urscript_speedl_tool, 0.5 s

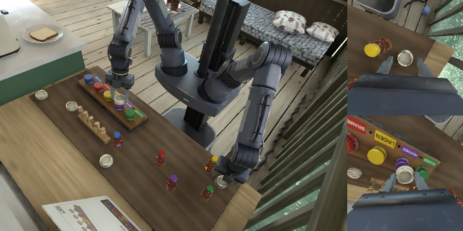R -154 681 661, -4 98 -21, 98 0 -19, 50. L 298 742 337, 5 99 11, 90 0 -44, 68. Base. Camera 1577, 10 75 65, 99 -13 0

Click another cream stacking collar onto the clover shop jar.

speedl(in_tool([0.008, -0.008, 0.020, 0.00, 0.00, 0.00]), a=5) # right
rq_move(167) # right
speedl(in_tool([0.000, 0.000, 0.000, 0.00, 0.00, 0.00]), a=5) # left
rq_move(98) # left
set_base([0.000, 0.000, 0.000])
